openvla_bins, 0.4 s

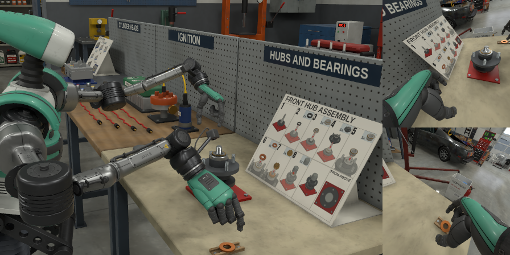R 87 220 1027, 25 86 45, 64 21 -74, 40, tips 15 9 124, 15 84 125, 6 43 74, -10 40 65, -22 39 60. L 65 -19 1522, -15 99 -2, -92 -13 38, 40, tips 15 -9 125, 15 -84 125, 6 -44 75, -10 -40 66, -22 -39 60. Base. Camera 572, 1 -96 -28

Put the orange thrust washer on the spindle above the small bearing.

129 151 121 127 138 130 106 128 128 128 128 128 128 128 128 128 128 128 128 128 128 128 128 128 128 128 128 128 106 128 128 128 128 128 128 128 128 128 128 128 128 128 128 128 128 128 128
